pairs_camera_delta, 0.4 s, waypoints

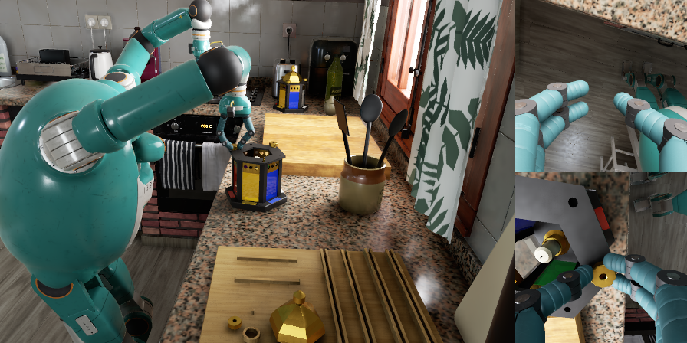R -67 -78 1222, -3 92 39, -100 -6 5, 12, tips 0 -15 143, 12 10 144, -12 17 145. L -190 -301 1440, -3 92 40, 13 40 -91, 24, tips 0 21 146, 12 -20 146, -12 -20 147. Base. Camera 580, 3 -92 -40

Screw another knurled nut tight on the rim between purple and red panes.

R: position x=-2 y=-2 z=+3 rotation rx=+0.1 ry=+0.2 rz=+0.0 grip=-12 thumb thumb_x=+0 thumb_y=+2 thumb_z=-1 index index_x=+0 index_y=-1 index_z=+0 middle middle_x=+0 middle_y=-2 middle_z=-1 | L: position x=+0 y=+0 z=+0 grip=-1 thumb thumb_x=+0 thumb_y=+0 thumb_z=+0 index index_x=+0 index_y=+0 index_z=+0 middle middle_x=+0 middle_y=+1 middle_z=+0 | base forward=+0 left=+0 turn_left=+0.0
